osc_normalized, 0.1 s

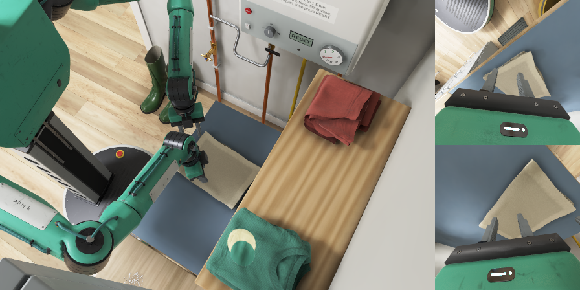R 549 66 982, 23 3 -97, -56 82 -11, 44. L 455 183 982, 14 -22 -96, 85 53 0, 44. Base. Camera 816 -273 2142, -20 35 -91, 92 38 -6

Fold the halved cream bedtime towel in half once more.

[-0.043, 0.008, -0.001, -0.009, -0.002, 0.103, 0.20, 0.010, 0.020, -0.006, 0.019, -0.014, -0.104, 0.21, 0.000, 0.000, 0.000]
